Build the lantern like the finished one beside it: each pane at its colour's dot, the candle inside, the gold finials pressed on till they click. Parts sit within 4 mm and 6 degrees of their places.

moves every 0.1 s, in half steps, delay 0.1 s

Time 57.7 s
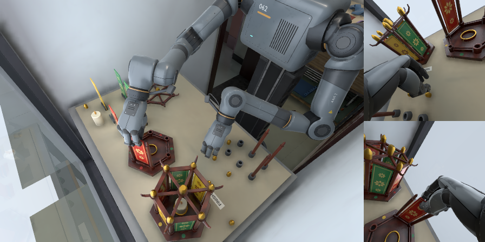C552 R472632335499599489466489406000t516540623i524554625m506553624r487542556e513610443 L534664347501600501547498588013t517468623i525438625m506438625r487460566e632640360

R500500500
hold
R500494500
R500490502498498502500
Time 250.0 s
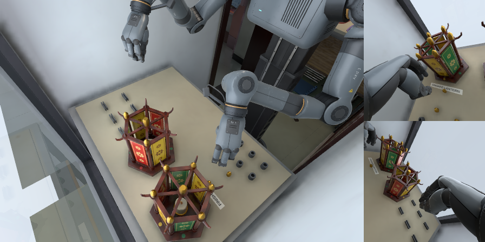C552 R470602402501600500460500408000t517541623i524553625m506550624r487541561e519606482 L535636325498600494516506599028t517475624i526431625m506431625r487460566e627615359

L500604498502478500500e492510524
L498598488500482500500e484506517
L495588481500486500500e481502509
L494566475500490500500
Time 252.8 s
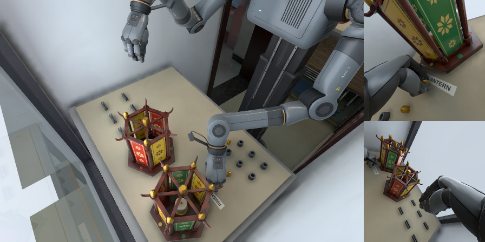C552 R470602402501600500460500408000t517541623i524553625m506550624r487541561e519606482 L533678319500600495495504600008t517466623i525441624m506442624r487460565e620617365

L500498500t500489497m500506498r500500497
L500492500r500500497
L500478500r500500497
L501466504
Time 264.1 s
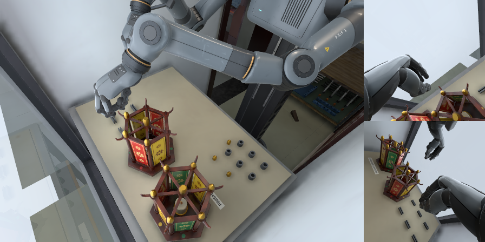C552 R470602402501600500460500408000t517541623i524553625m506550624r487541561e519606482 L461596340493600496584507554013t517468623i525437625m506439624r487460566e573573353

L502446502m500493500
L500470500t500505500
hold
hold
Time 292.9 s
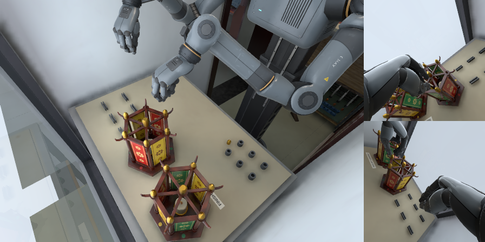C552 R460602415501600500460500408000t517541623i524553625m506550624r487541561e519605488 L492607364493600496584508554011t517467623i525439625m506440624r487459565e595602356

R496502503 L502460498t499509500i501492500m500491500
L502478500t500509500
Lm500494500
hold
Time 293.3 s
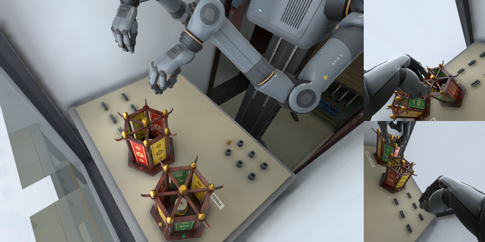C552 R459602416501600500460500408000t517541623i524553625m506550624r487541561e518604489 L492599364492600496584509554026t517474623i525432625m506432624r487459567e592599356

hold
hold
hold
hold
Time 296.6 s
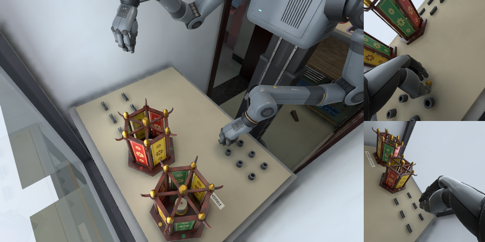C552 R459602416501600500460500408000t517541623i524553625m506550624r487541561e518605489 L560674365518598507594481530020t517471623i525434624m506433624r487459566e662617385

L500518500t500501500i500500501r500500501
L500506500t500498499i500502499
Lt500502500i500499499
Lt500500501i500504500m500502500
Lt500498501m500504500
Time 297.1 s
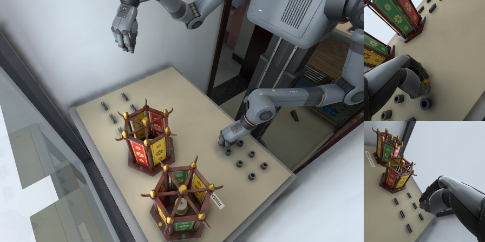C552 R459602416501600500460500408000t517541623i524553625m506550624r487541561e518605489 L560678365517598507594482530019t517470623i525436624m506434624r487460567e662617385

Lm500504500
Lt500495500i499506500m500504500
Lt500495500i499506500m500504500
Lt499500500i500504500m500504500
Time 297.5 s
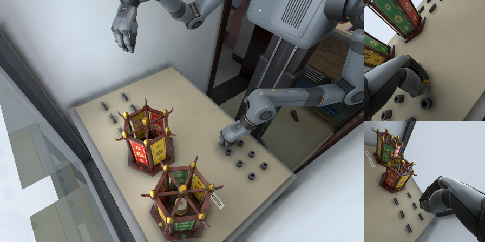C552 R459602416501600500460500408000t517541623i524553625m506550624r487541561e518605489 L560678365517598507594482530013t517469624i525440625m506439624r487460567e662617385

Lt500498499i500503499m500501500
Lt501493498i500504498m500501499r500500499
Lt502487497i500505498m500502499r500500497
Lt502486496i499507498m500504498
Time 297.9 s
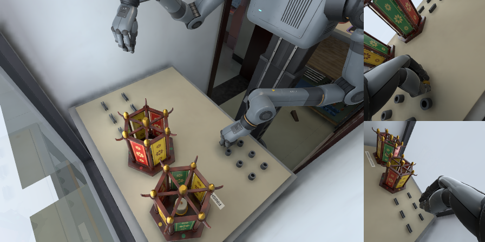C552 R459602416501600500460500408000t517541623i524553625m506550624r487541561e518605489 L560678365517598507594482530011t516469624i524443625m506441625r487460566e662617385

Lm500505498r500500497
L500500500r500500497
L500494500i499508497r500500497
L500480500r500500497
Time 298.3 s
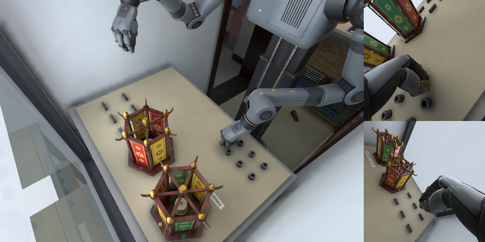C552 R459602416501600500460500408000t517541623i524553625m506550624r487541561e518605489 L560678365517598507594482530008t517466623i524442625m506440624r487460562e662617385

L498462500
L489450508500498500500r500499497
L476444516500496500500
L454442532500494500500
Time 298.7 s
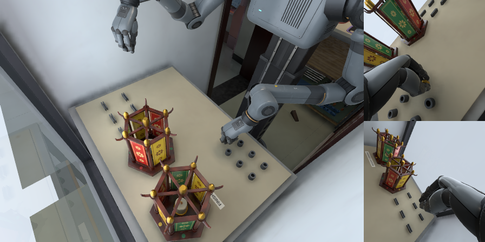C552 R459602415501600500460500408000t517541623i524553625m506550624r487541561e518605489 L559670366517598507593482531008t517466623i524443625m506440624r487459559e661617385

L434442545500494500500t501489497r500499499
L425446550500494500500
L423450551498494500500e418514493
L418448547498494502500e414506459
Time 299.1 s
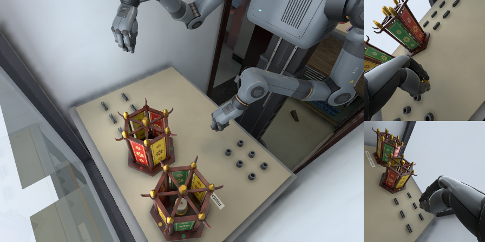C552 R459602416501600500460500408000t517541623i524553625m506550624r487541561e518605489 L546658374516598508592482535008t516466623i524443625m506440624r487458557e648621387

L417448540500494502500e407496436
L416448530500494502500e399488441
L412448522500494502500e396478446
L411446516500494502500e394466442
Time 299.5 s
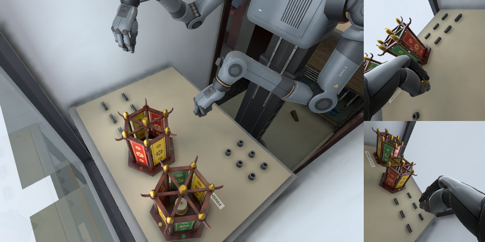C552 R459602416501600500460500408000t517541623i524553625m506550624r487541561e518604489 L528647383515599507590483539008t516466623i524443625m506440624r487458557e628621376

L412446508500492500500e395454438
L410446496500492502500e397442439
L411446486500494502500e404432446
L411448478500494502500e412428457
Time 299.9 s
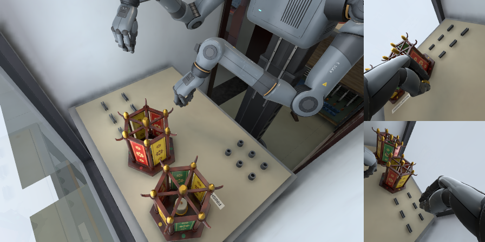C552 R459602416501600500460500408000t517541623i524553625m506550624r487541561e518605489 L508635385514599508588484544008t516466623i524443625m506440624r487458557e605611363

L413448473500494502500e420428470
L414448467500494502500e427424475
L415448463500494502500e433426486
L423464464500492502500e444430493
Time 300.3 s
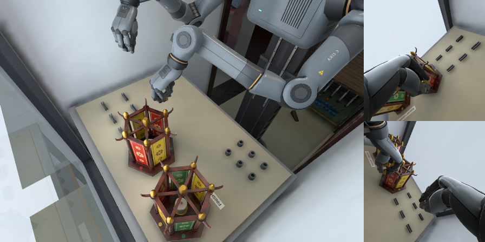C552 R459602416501600500460500408000t517541623i524553625m506550624r487541561e518605489 L489624379514599508586484549008t516466623i524443625m506440624r487458557e586595356

L434484468501494504500e458444501
L456506477499496504500e475472508
L480522489498496502500e491496509
L495520497
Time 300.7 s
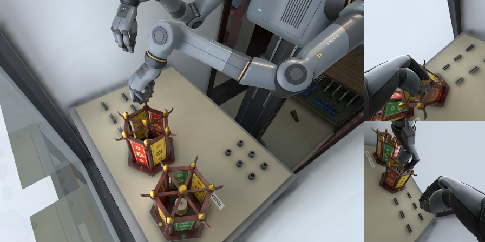C552 R459602416501600500460500408000t517541623i524553625m506550624r487541561e518604489 L475620372513599509584485553008t516466623i524443625m506440624r487458557e576583356

L500510498
hold
L500504500
Lt503489497m500506497r500499499
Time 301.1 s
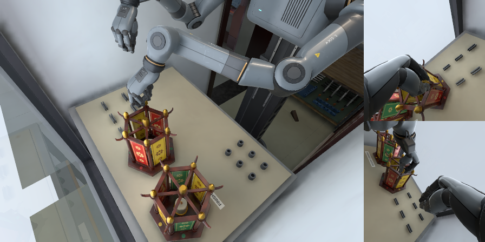C552 R459602416501600500460500408000t517541623i524553625m506550624r487541561e518604489 L474623371512599509583485554008t516466623i524443625m506440624r487458557e576583357

hold
hold
L502500500498500502500
L502502502495500507500
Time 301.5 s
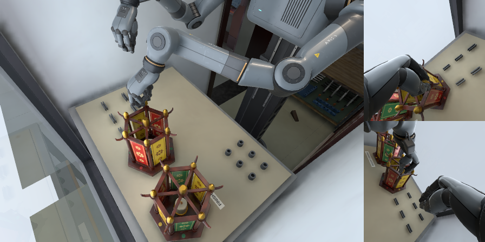C552 R459602416501600500460500408000t517541623i524553625m506550624r487541561e518604489 L474623371512599508583485554008t518467624i524443625m506441624r486457556e576583357

L502504502493500509500
L503504504495500509500
L502508502497500507500
L500508502
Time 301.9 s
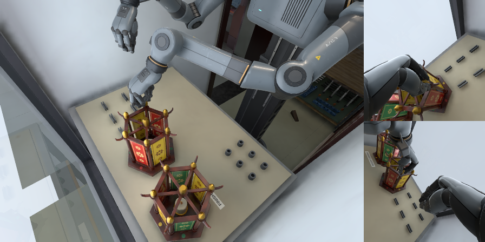C552 R459602416501600500460500408000t517541623i524553625m506550624r487541561e518604489 L474624371506600505584492554008t518467624i524443625m506441624r486457556e578585356

L500508500
L500510500
L500510500
L500510502t500488496m500505498
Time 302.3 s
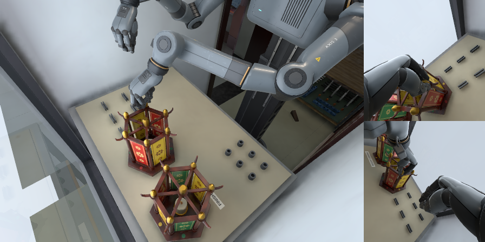C552 R459602416501600500460500408000t517541623i524553625m506550624r487541561e518604489 L474626371505600504584493554008t518467624i524443625m506441624r486457556e579586356

L500510502
L500510500
hold
L502504500
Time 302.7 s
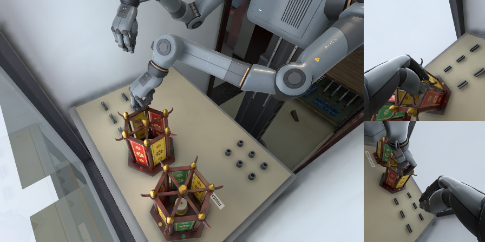C552 R459602416501600500460500408000t517541623i524553625m506550624r487541561e518604489 L474628372505600504584494554008t517466623i524443625m506441624r486457556e579587356

hold
L500500500
hold
hold
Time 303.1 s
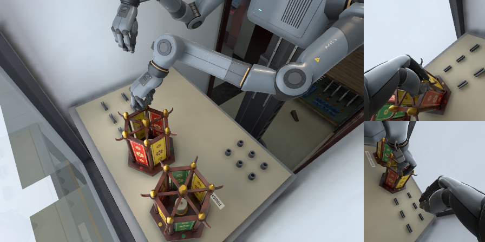C552 R459602416501600500460500408000t517541623i524553625m506550624r487541561e518604489 L474628372505600504584494554008t516466623i524443625m506441624r486457556e579587356

hold
Lt502489497
hold
Lt502490498i499506498m500505498
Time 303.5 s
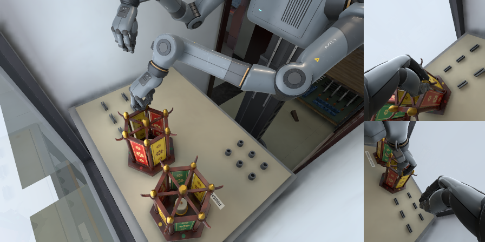C552 R459602416501600500460500408000t517541623i524553625m506550624r487541561e518604489 L474628372505600504584493554008t516466623i524443625m506441624r486457556e579587356

Lt501495499i500503499m500502499
Lt500500499i500499500m500499500
Lt500501500
Lt500501500i500498500m500498500
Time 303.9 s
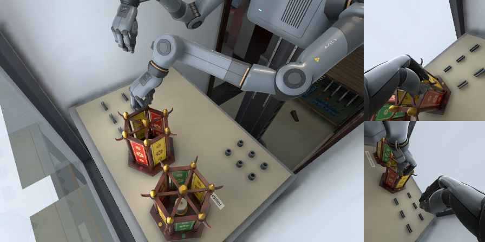C552 R459602416501600500460500408000t517541623i524553625m506550624r487541561e518604489 L474628372505600504584493554011t517468623i524442625m506440624r486457556e579587356

Lt500502500i500498500m500498500
L502500498t500503500i500496500m500496500
Lm500497500r500500501
Lt500501500i500495500r500501504
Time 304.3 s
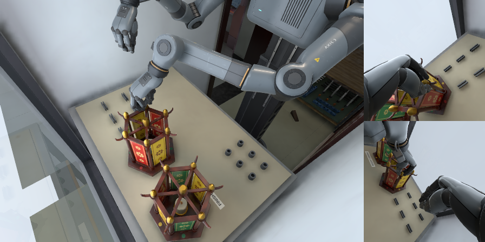C552 R459602416501600500460500408000t517541623i524553625m506550624r487541561e518604489 L474628371505600504584493554017t516471624i525439625m506437624r486457556e579587356

Li500497500r500501505
Lr500501505
L500492502r500501505
L500482500t500499500i500503499r500502506
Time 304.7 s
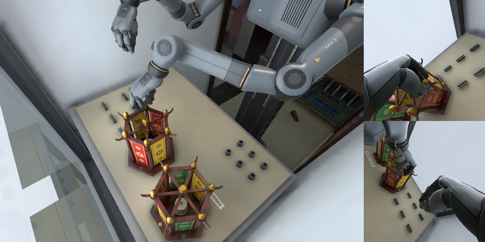C552 R459602416501600500460500408000t517541623i524553625m506550624r487541561e518604489 L474628371505600504584493554019t516471623i525435625m506436624r487458561e579587356

L500478498t501498500i500502499
L502480498t501492498i500505499m500503499r500501501
L502486498t500497500i500502500m500503500r500500501
Lt500496499i500501500m500502500r500500499
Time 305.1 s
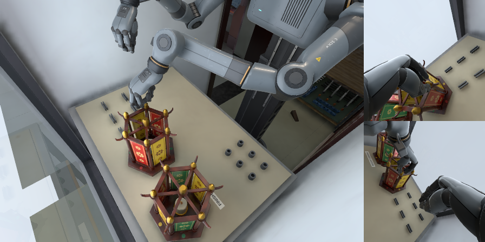C552 R459602416501600500460500408000t517541623i524553625m506550624r487541561e518604489 L474624371505600504584493554012t517467623i525439624m506437624r487460566e579586356

Lt500503501i500499501m500499501r500500501
Lt500498501i500503501m500504501
Li500504500
Lt500496500i499506500m500505500
Lt500495500i499506500m500506500r500500499
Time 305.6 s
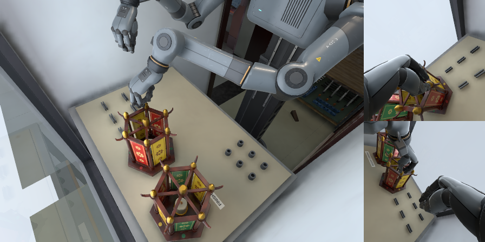C552 R459602416501600500460500408000t517541623i524553625m506550624r487541561e518604489 L474624371505600504584493554008t517465624i525441625m506441625r487460567e579586355

Lt500495500i499506500m500506500
Lt500495500m500505499
Lt500496499i500504499
L500502500t501489496i499508497m500505497r500500498
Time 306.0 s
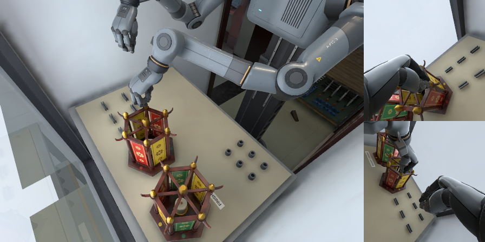C552 R459602416501600500460500408000t517541623i524553625m506550624r487541561e518604489 L474624371505600504584493554000t517460624i524447625m506447625r487460566e579586355

L500506500t501491497i500506498m500505498r500500497
L502512498t501494498m500503499r500500497
L502520498r500500497
L502528498
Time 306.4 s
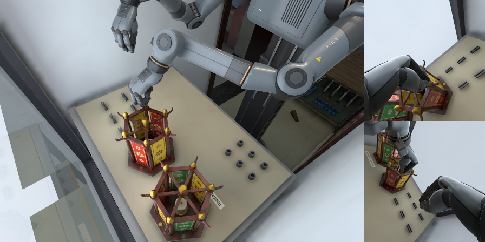C552 R459602416501600500460500408000t517541623i524553625m506550624r487541561e518604489 L474624371505600504584494554000t516459623i524449625m506450623r487460564e579586356

L501536496r500499498
L503544493i500504499r500499499
L503550493r500499500
L503552493r500500501
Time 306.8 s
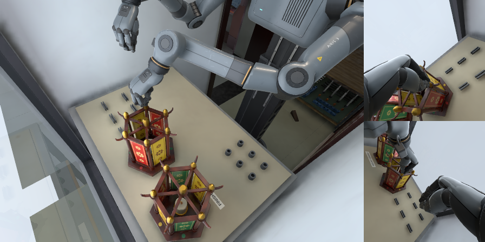C552 R460601416500600500460500408000t517541623i524553625m506550624r487541561e519604489 L474624371503600503584496554000t517460623i524451625m506452622r487459561e579587356

hold
hold
hold
hold
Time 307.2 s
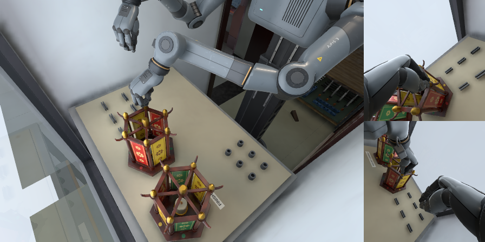C552 R460602416500600500460500408000t517541623i524553625m506550624r487541561e519604489 L474625371502600503584496554000t517460623i524449625m506454621r487459562e579587356

hold
L502524498
Rt500499500i500502500m500504501r500500501 L502502500t500495499i500504499
Rt500486501i501514501m500516502r500499503 L498486498502500498500t500498499i500502499m500499500
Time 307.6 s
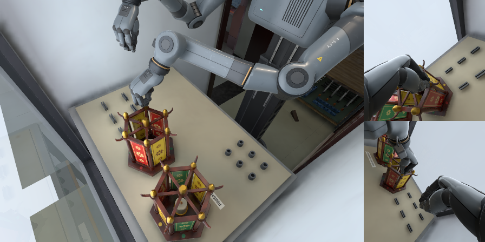C552 R460602416500600500460500408000t517541623i524553625m506550624r487541561e519604489 L474625371503600503584496554000t517460623i524448625m506454621r487459562e579587356

Rt500475501i502525501m500525501r500499505 L498472498500500502500t500501500i500499500m500501499
Rt500475501i502521500m500524500r500499505 L504456501t500505500i501492500m500494500r500500502
Rt500484500i501514499m500515499 L513452508498500502500t500510500i501487501m500487502r500501503
L533454517t500515500i502483500m500481503r500501503e513496480
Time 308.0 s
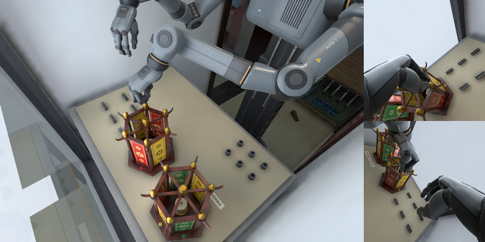C552 R459602415501600500460501408037t517520624i526574626m506573625r487540565e518604489 L474620371504600504584495554000t517462624i524448625m506452622r487459563e579586355

L553460528t500518500i502482499m500480502r500500502
L569466538t500518500i502483499m500480501r500500502
L580472542t500512500i501488499
L582474542t500505500
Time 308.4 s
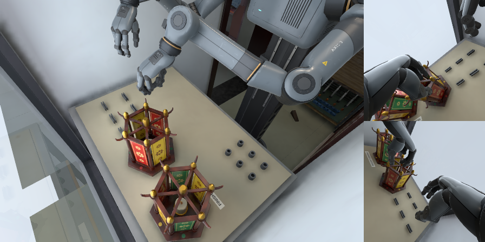C552 R459602415501600500460500408050t517514624i527580625m506580624r487540567e518604489 L484610377502600503584496554038t517481624i526426625m506427625r487460566e583587351

L577478540i500498500
L560484533
L538490522e512506496
L518496511
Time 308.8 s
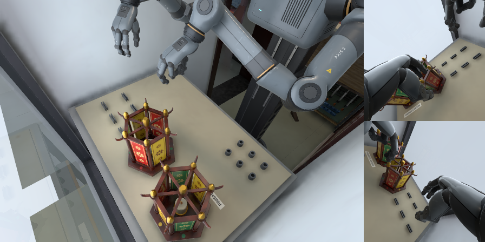C552 R459602416501600500460500408050t516514624i527580625m506580624r487540567e518604489 L500605385502600503584497554050t517486624i527420624m506420625r487460567e589593350

hold
hold
hold
hold
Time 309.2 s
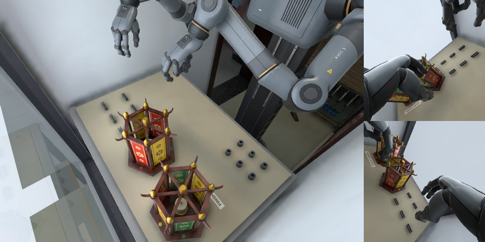C552 R459602416501600500460500408050t516514624i527580625m506580624r487540567e518604489 L502605386503600503584496554050t517486624i527420624m506420625r487460567e590592350

hold
hold
hold
hold
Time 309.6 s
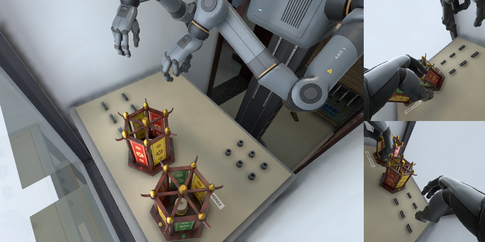C552 R459602416501600500460500408050t516514624i527580625m506580624r487540567e518604489 L502605386503600503584496554050t517486624i527420624m506420625r487460567e590592350

hold
hold
hold
hold
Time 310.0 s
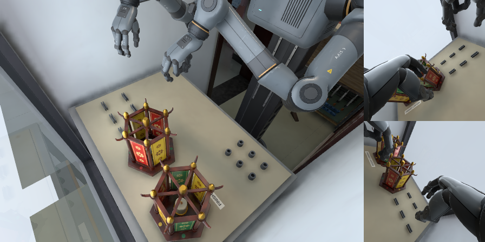C552 R459602416501600500460500408050t516514624i527580625m506580624r487540567e518604489 L502605386503600503584496554050t517486624i527420624m506420625r487460567e590592350

done
